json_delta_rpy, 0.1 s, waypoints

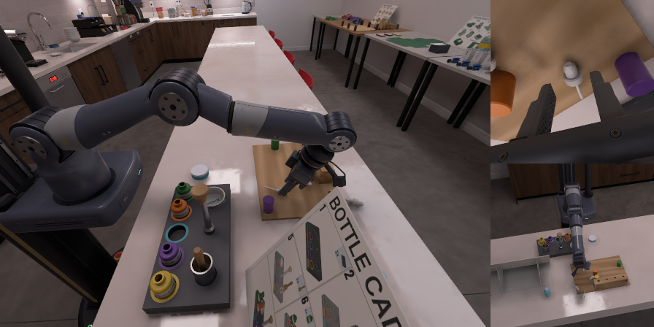R 653 -46 51, -37 21 -91, -49 -87 0, 41. Base. Camera 527 -490 508, 2 77 -63, 100 -6 -4

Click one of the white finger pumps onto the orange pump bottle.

{"arm": {"position": {"x": -10.0, "y": 0.6, "z": -10.0}, "rotation": {"roll": 0.0, "pitch": -0.1, "yaw": 0.0}}, "base": {"forward": 0.0, "left": 0.1, "turn_left": 0.0}}
